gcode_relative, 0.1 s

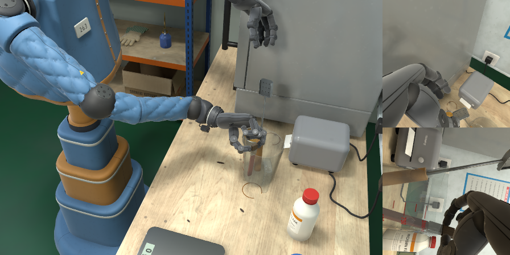R 697 -177 1063, 64 -68 -34, 76 56 33, 7, tips 17 29 108, 25 59 110, 6 45 64, -13 42 57. L 657 2 1300, 29 -44 -85, -46 -84 27, 45, tips 17 -16 123, 26 -78 125, 6 -78 125, -15 -78 121. Camera 751 -948 1834, -22 70 -68, 95 30 0

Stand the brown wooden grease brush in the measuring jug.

T1 G91 G1 X-5.2 Y5.5 Z8.3 A0.0 B0.0 C0.0 S10.7
T1 M100 (thumb) -0.1 -1.1 0.1
T1 M100 (index) 0.1 1.2 0.2
T2 G91 G1 X0.0 Y0.0 Z0.0 A0.0 B0.0 C0.0 S45.1
